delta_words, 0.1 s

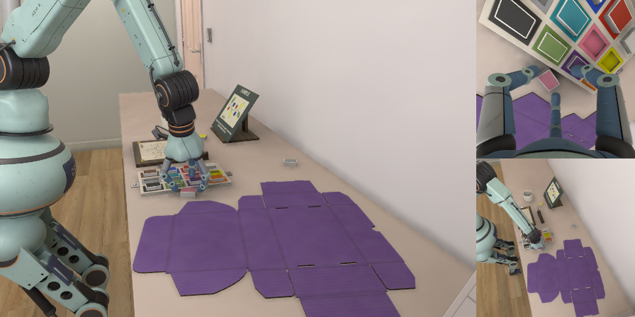R -126 387 861, 3 97 24, 90 -13 41, 58, tips 0 -37 147, 32 18 147, -32 19 147. Base. Camera 418, 0 35 94, 100 0 0

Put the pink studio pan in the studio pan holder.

R down 8 open 1t500500500i500500500m500500500 B500500500
